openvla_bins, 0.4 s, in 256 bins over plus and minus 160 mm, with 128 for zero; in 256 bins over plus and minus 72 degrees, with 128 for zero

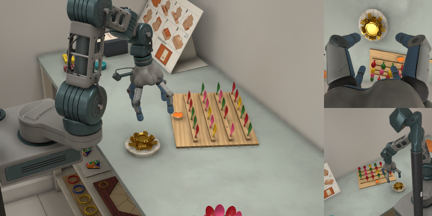R -33 -6 1795, 16 88 44, 54 -45 71, 126, tips 0 -71 158, 72 0 158, 0 74 158, -72 0 158. Base. Camera 1085, 1 -85 -53

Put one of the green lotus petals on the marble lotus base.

170 113 157 133 132 133 152 128 140 128 117 128 128 128 118 128 139 128 128 128 128 128
